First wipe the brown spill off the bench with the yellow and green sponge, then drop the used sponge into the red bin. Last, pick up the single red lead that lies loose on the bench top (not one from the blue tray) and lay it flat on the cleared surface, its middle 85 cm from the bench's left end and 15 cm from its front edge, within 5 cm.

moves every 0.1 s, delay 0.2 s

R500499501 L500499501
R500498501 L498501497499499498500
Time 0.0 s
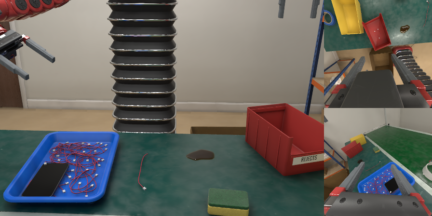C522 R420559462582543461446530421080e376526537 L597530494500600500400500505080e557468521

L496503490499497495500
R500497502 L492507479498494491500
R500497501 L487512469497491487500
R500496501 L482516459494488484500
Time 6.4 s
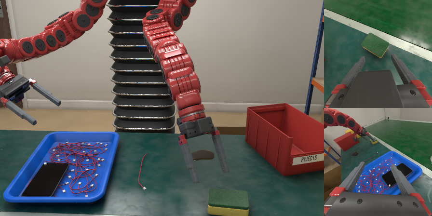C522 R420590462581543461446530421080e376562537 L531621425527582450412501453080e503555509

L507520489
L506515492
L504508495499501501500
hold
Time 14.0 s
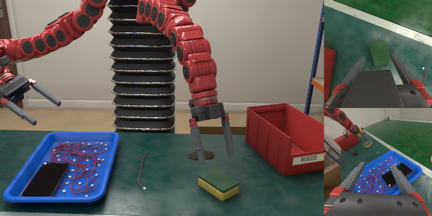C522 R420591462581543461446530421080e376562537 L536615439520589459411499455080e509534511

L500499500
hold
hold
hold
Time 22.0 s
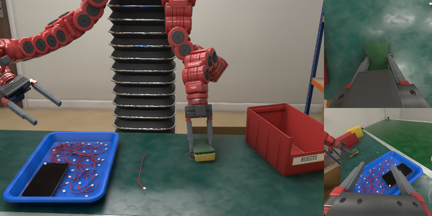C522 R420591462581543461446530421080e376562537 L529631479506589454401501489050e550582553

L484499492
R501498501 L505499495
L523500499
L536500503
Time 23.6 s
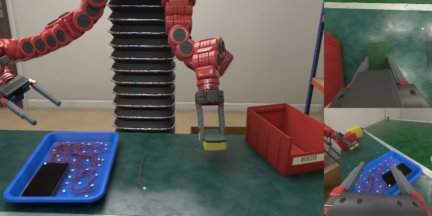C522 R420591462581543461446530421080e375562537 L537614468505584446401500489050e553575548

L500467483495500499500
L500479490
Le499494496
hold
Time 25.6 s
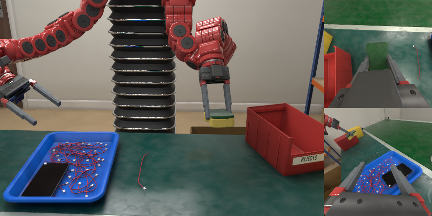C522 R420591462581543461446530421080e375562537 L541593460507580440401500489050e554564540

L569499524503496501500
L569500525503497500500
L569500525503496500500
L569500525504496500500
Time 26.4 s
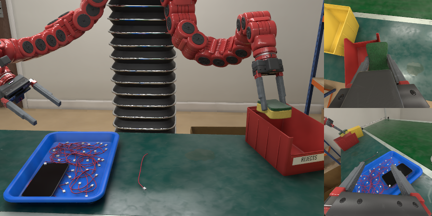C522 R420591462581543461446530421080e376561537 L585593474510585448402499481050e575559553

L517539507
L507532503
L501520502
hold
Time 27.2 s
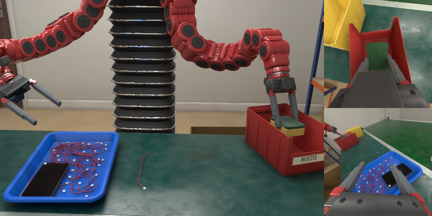C522 R420591462581543461446530421080e375562537 L596609478511585449402500479050e577569557

hold
L500498500
hold
hold
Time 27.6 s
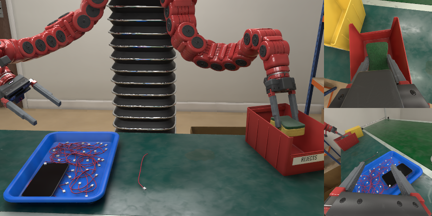C522 R420591462581543461446530421080e375562537 L596609478511585449402500479050e577569557

L499498501500500500522
hold
hold
L500499501
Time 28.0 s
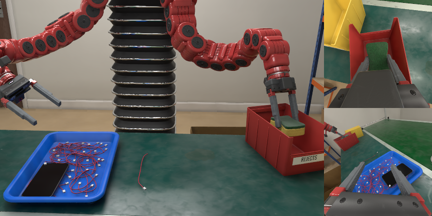C522 R420591462581543461446530421080e375562537 L596609478511585449402500479050e577568557

hold
hold
hold
hold
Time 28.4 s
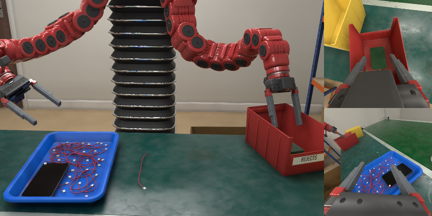C522 R420591462581543461446530421080e375562537 L596609478511585449402500479072e577568557

hold
L500489501
L498479500
L489465499
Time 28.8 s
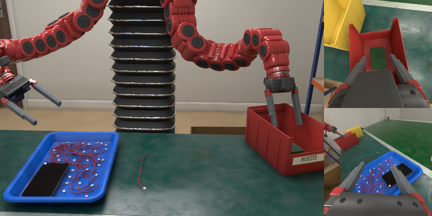C522 R420591462581543461446530421080e375562537 L596609478511585449402500479072e577568557

L476460497500501501500
L459468495502503501500
L446479492502505501500e486484484
Re500498499 L436491490503506501500e479489482
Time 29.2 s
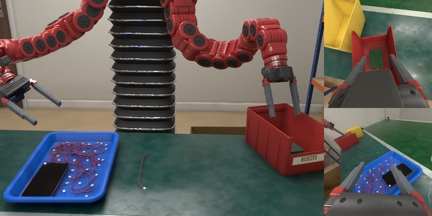C522 R420591462581543461446530421080e375562537 L591598477511585449402500479072e578564556

L432496490503506501500
R500499502 L430500490503506501500
L431501490503505501500e472499475
L432504491503505501500e470497476
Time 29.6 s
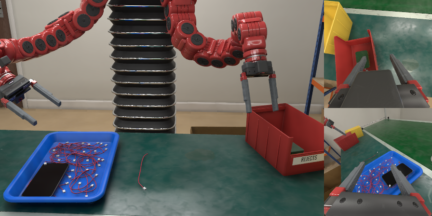C522 R420591462581543461446530421080e375562537 L571595474508587451401501485072e572559551

L433506491504505501500e468497476
L435508491503506500500e466501476
L436511491503506500500
L436513491503505501500
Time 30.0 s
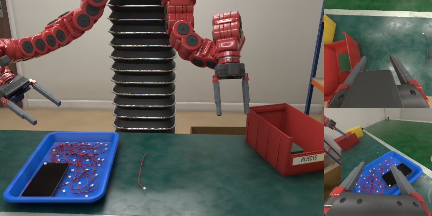C522 R420590462581543461446530421080e375561537 L549596471505588453400501490072e563559544

L437515491502505501500
L439517492502505501500
L441519493502505500500
L441521492502505500500
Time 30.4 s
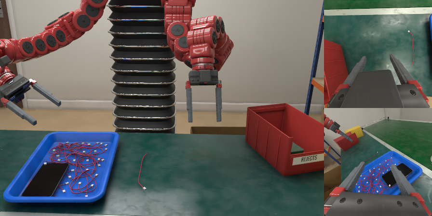C522 R420591462581543461446530421080e375562537 L528601468502590456400500496072e550561536

L442522492502504500500
L442522492502504500500
L443522492502504500500
L444521492502505500500
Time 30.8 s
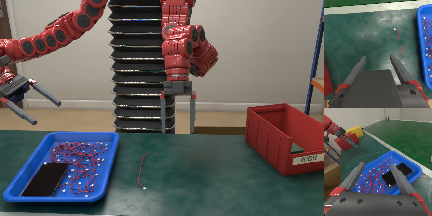C522 R420591462581543461446530421080e375562537 L509609465500591459400500501072e536566531

L448520493501504500500
L457516494501504500500
L469512497
L482506498
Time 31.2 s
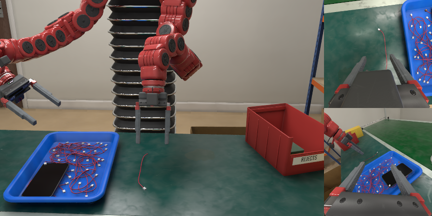C522 R420591462581543461446530421080e375562537 L490616463498592461400500506072e520570528

hold
hold
hold
hold
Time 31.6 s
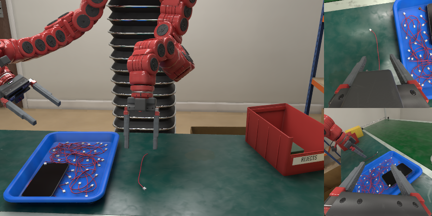C522 R420591462581543461446530421080e375562537 L484619462497592462400500508072e512572527

hold
hold
L502499501
hold
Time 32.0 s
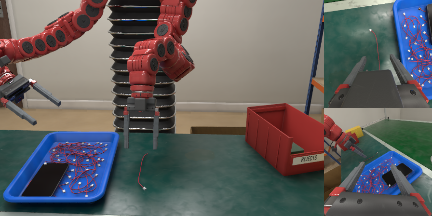C522 R420591462581543461446530421080e375562537 L484619462497592462400500508072e512572527

hold
hold
hold
L501505496500499500460
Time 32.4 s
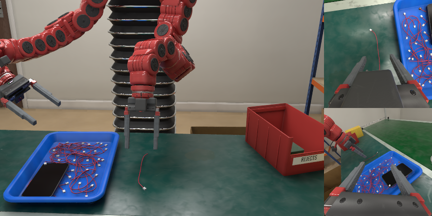C522 R420591462581543461446530421080e375562537 L484619462497592462400500508072e512572527

L500513492500498500460
L499522487500497501460
L499526486500497500460
L500525489499498500473
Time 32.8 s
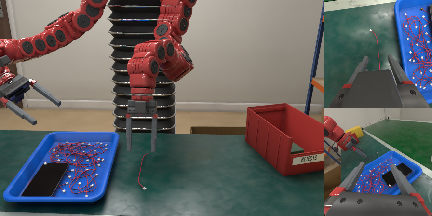C522 R420591462581543461446530421080e375562537 L484622460498592462400500507052e511572527

L500522492
L501518497
L501515498
L501509499
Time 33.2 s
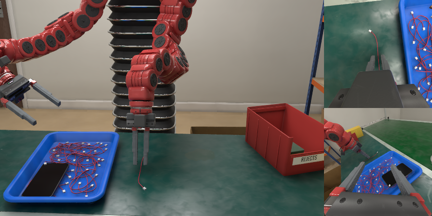C522 R420591462581543461446530421080e375562537 L484630456498592462400500504018e507576526

hold
L500501501
hold
hold
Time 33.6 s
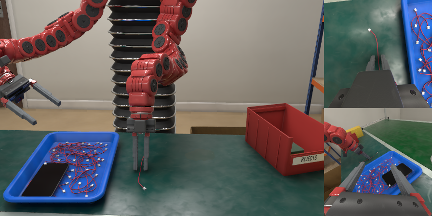C522 R420591462581543461446530421080e375562537 L484633455498592461400500505018e506578526

hold
L500500501500500500497
hold
hold
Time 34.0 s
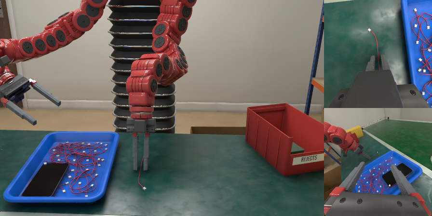C522 R420591462581543461446530421080e375562537 L484633455498592461400500504018e506578526

L501500501501500500497
hold
L502500501500499500497
hold
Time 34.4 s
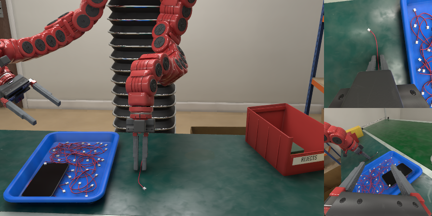C522 R420591462581543461446530421080e375562537 L484633455498592461400500505012e506578526

L501500501500500500497
hold
L500500501500500500497
hold
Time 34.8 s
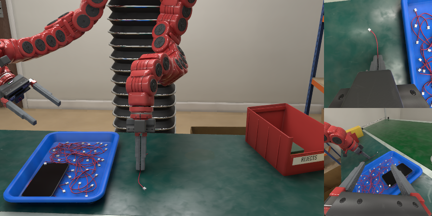C522 R420591462581543461446530421080e375562537 L484633456498592461400500504002e506578526

hold
hold
hold
L502493501
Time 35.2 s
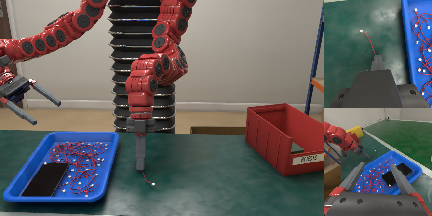C522 R420591462581543461446530421080e375562537 L484633456499592461400500504000e506578526

Re500500499 L504484502e504488498
L507471503
L509463505
L508464504
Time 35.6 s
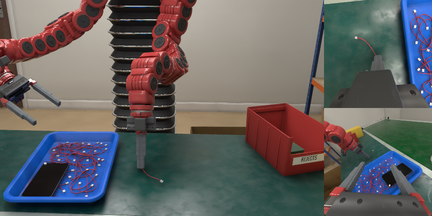C522 R420591462581543461446530421080e375562537 L484630456499592461400500504000e507577526

L507472503
L505483502
L503491501
L502496501
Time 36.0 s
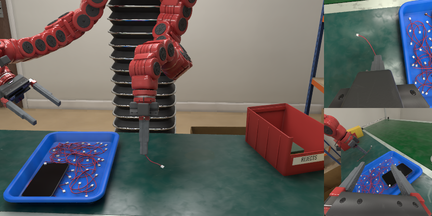C522 R420591462581543461446530421080e375562537 L487620457499592461400500504000e510571526

hold
hold
hold
hold
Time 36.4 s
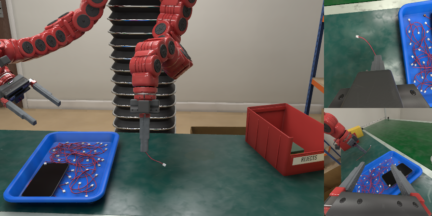C522 R420591462581543461446530421080e376562537 L487619457498592461400500504000e511570525

hold
hold
hold
hold
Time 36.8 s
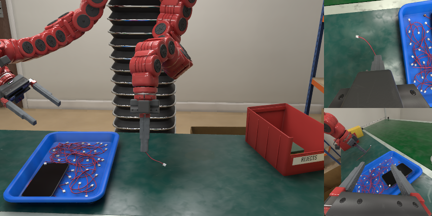C522 R420591462581543461446530421080e375562537 L487619457499592461400500504000e511570525

hold
hold
L510499506
L522498511
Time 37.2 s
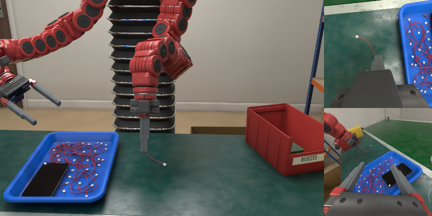C522 R420591462581543461446530421080e375562537 L487619457499592461400500504000e511570525

L539498519
L551498525
L559497530
L564498533
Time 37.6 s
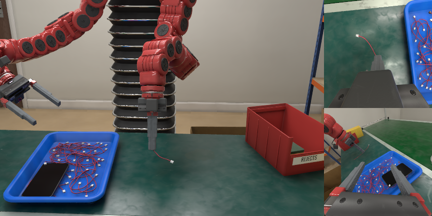C522 R420591462582543461446530421080e375562537 L494618460499592461400500504000e517570527

L565499534
L563500532e557499533
L556508528e547502532
L546519523e534510529
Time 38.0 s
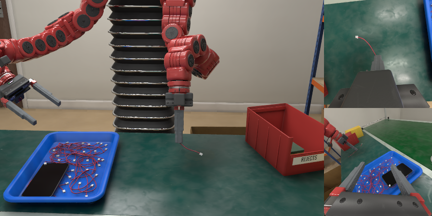C522 R420591462582543461446530421080e375562537 L515618470499592461400501504000e538571535

L531528517e519518523
L518531510e506523516
L507528505e499520509
L503525503e496517506
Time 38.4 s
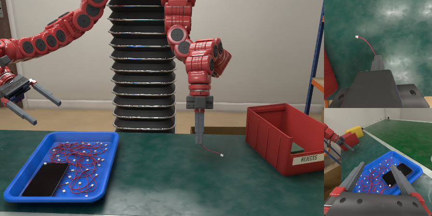C522 R420591462581543461446530421080e375562537 L529624477499592461400500504000e551574545

R500499501 L502516502e497511503
L501507501500500500500
hold
hold
